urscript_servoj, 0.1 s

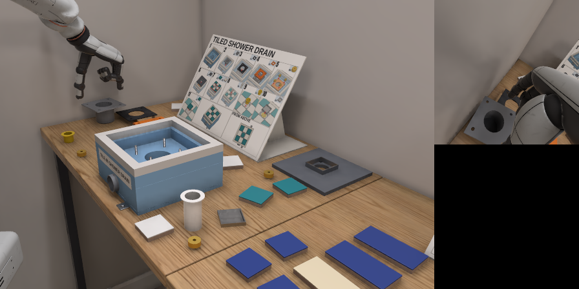R joints 9 29 83 -38 42 49, 792 -142 116, 12 12 -98, 67 -74 -1, 82, tips 21 -4 177, 22 137 178, 9 62 106, -14 57 93, -30 56 84. Torso joints 458. Base. Camera -486 -464 492, 91 -4 -41, -3 -100 1
servoj([0.1495, 0.5008, 1.4554, -0.6607, 0.7307, 0.8591])
rq_move(101)
set_thumb([0.021, -0.004, 0.177])
set_index([0.022, 0.137, 0.178])
set_middle([0.009, 0.062, 0.106])
set_ring([-0.014, 0.057, 0.093])
set_little([-0.030, 0.056, 0.084])
set_torso([0.458])
set_base([0.000, 0.000, 0.0000])

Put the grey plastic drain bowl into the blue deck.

servoj([0.1530, 0.5241, 1.4266, -0.6387, 0.7031, 0.8636])
set_base([0.000, 0.000, -0.0001])
